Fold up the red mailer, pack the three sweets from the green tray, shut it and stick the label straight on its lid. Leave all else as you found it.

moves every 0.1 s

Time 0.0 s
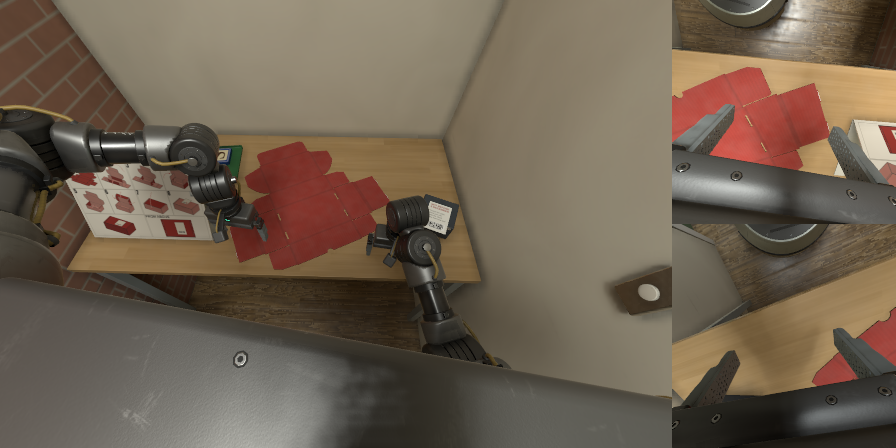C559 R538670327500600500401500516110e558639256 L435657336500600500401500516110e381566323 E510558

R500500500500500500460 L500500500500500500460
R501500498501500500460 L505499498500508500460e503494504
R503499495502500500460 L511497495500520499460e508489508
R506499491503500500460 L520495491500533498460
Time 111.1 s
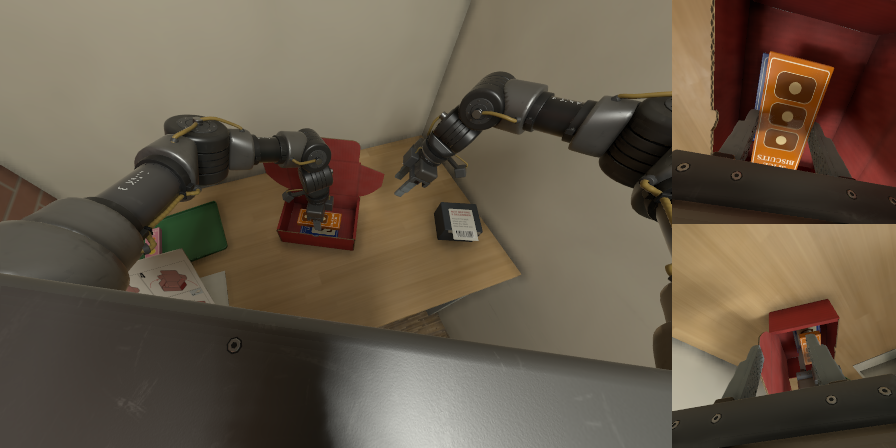C561 R542642362463593505487500401050e607559314 L486684356499600499514501599056e437583335 E508560

L498530500
L498518500
L500508500
L500506500501499500516
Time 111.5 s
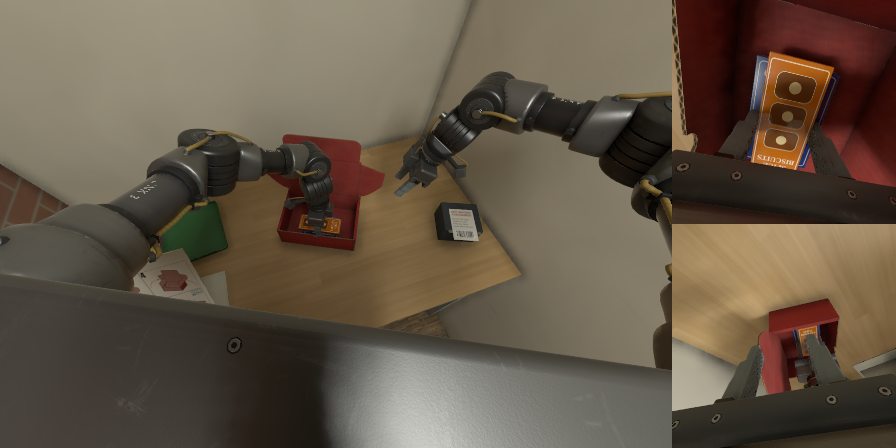C561 R543642362463593505487500401050e608559314 L486691356500600500514500599056e440589333 E508560

hold
hold
hold
hold
hold
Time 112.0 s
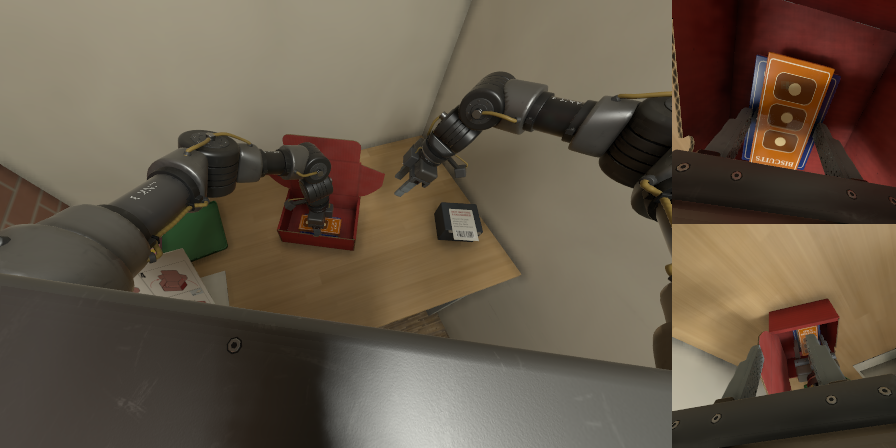C561 R543642362463593505487500401050e608559314 L486691357500600501513499599072e440589332 E508560

L500483500
L497466500
L487451503e474468513
L473451503499501500497
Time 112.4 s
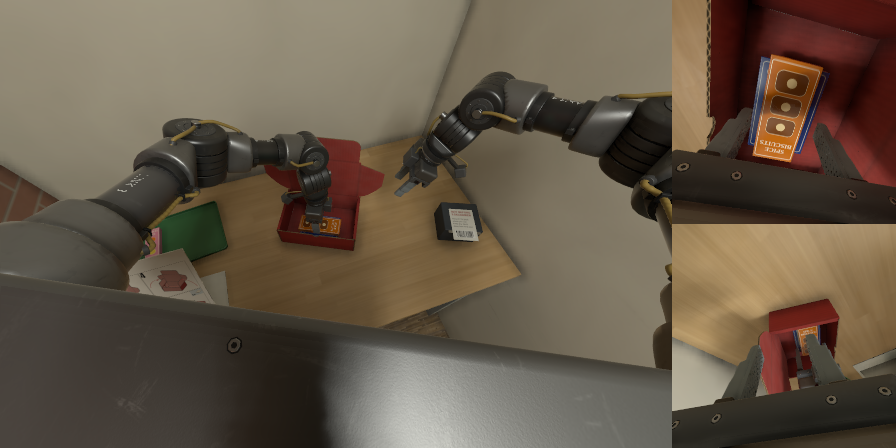C561 R542642362463593505487500401050e607559314 L484680357500600501513499599072e435583335 E508560

L458457505499502500500
L447469505499504500500
L437482505500507500497
L433491503500511500500
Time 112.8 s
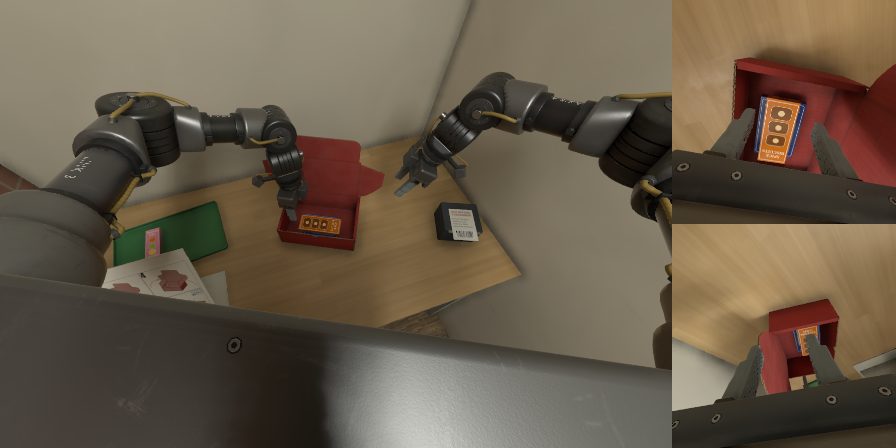C561 R542642362463593505487500401050e608559314 L465667359500600501518499598066e415573336 E508560

L431496502500512500497
L433497503499512500500e448486483
L433498502499512500497e453486482
L433498500500513500500e454487479
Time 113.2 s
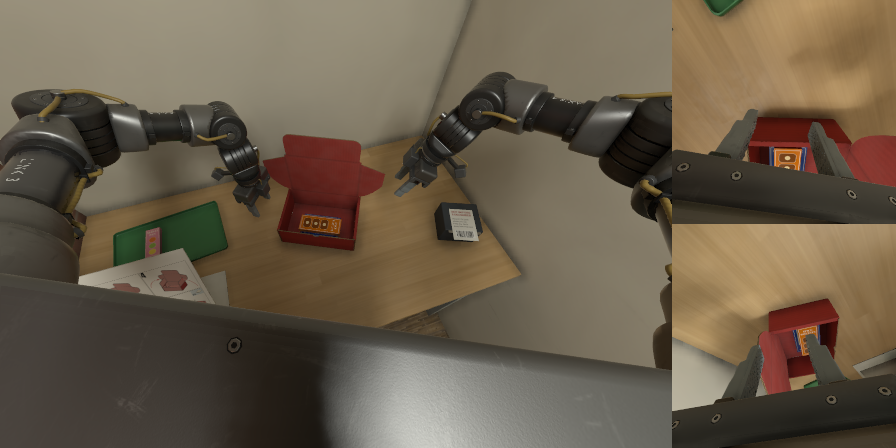C561 R543642362463593505487500401050e608559315 L441666359500600500532500595060e394568329 E508560

L433501494500515500497e454489475
L433504488500517500500
L433506484500519500500
L434506484500519500500
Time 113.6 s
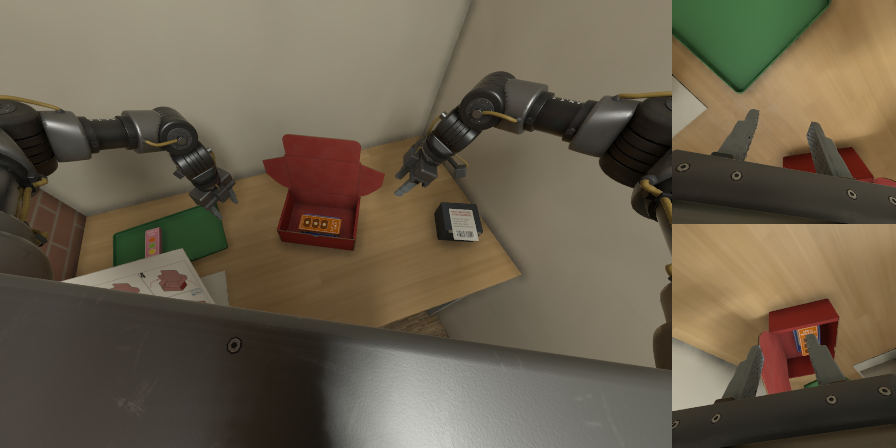C561 R543642362463593505487500401050e608559314 L415666356501600500552500586057e376564318 E508560

L434506484500519501500
L435506484500518501500
L435506484500519500500
L434506484500519500500
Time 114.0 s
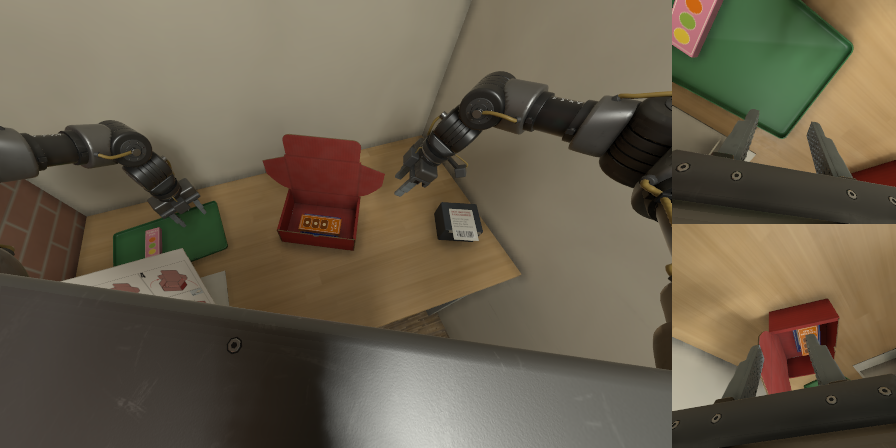C561 R543642362463593505487500401050e608559314 L386669349500600500574500567057e364562306 E508560

L434506484500519500500e480494474
L434507484501519500500e484494480
L438513486501518500500e490500486
L442520487500516500500e496510491
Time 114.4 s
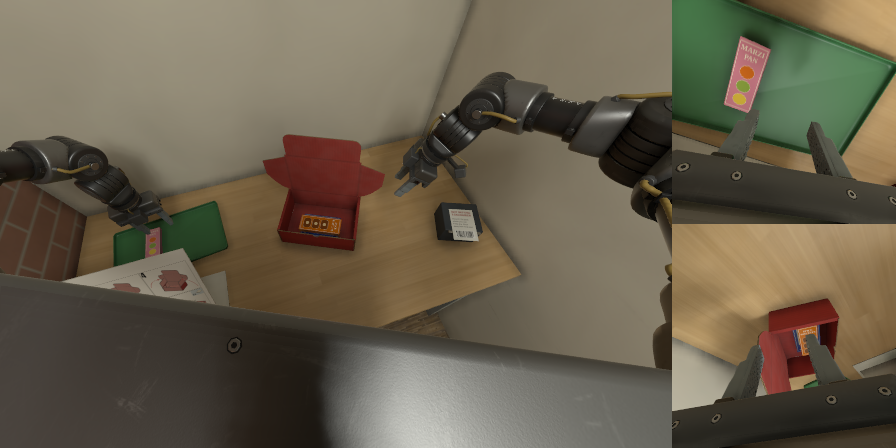C561 R543642362463593505487500401050e608559315 L360673343501600500589499546057e357561297 E508560

L453525490500512501500e502515499
L465525494500509501500e506517503
L482517498
L493507499
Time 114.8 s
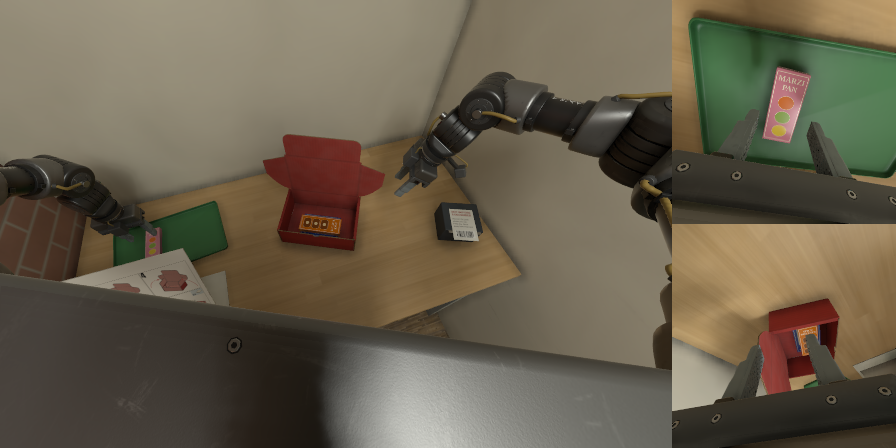C561 R543642362463593505487500401050e608559314 L346681340500600500594500535057e359567298 E508560

hold
hold
hold
L503510500
